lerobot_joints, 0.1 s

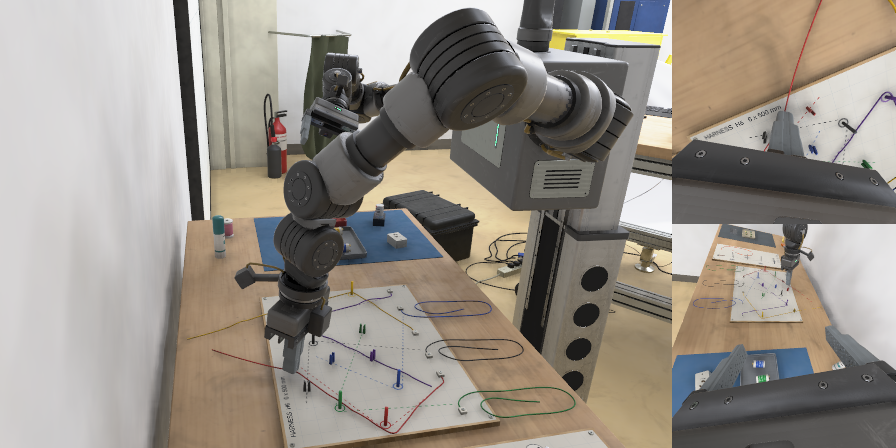R joints 58 51 -40 136 -60 3 -116, 434 -114 236, 19 85 -49, 92 2 40, 110. L joints -65 143 27 98 -34 10 -64, 552 375 32, 12 -7 -99, -53 -85 0, 0. Torso joints 686. Camera 592 1067 548, -14 -91 -38, -99 14 2
{"right_j1.pos": 58.5, "right_j2.pos": 50.9, "right_j3.pos": -39.7, "right_j4.pos": 135.5, "right_j5.pos": -60.5, "right_j6.pos": 3.1, "right_j7.pos": -115.8, "right_grip.pos": 100, "left_j1.pos": -64.9, "left_j2.pos": 143.1, "left_j3.pos": 27.1, "left_j4.pos": 98.5, "left_j5.pos": -33.8, "left_j6.pos": 10.2, "left_j7.pos": -64.0, "left_grip.pos": 0, "t1.pos": 685.7}

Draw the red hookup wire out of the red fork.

{"right_j1.pos": 58.4, "right_j2.pos": 50.9, "right_j3.pos": -39.7, "right_j4.pos": 135.5, "right_j5.pos": -60.5, "right_j6.pos": 3.1, "right_j7.pos": -115.8, "right_grip.pos": 100, "left_j1.pos": -66.3, "left_j2.pos": 143.0, "left_j3.pos": 27.9, "left_j4.pos": 97.4, "left_j5.pos": -34.3, "left_j6.pos": 8.9, "left_j7.pos": -58.3, "left_grip.pos": 0, "t1.pos": 685.7}
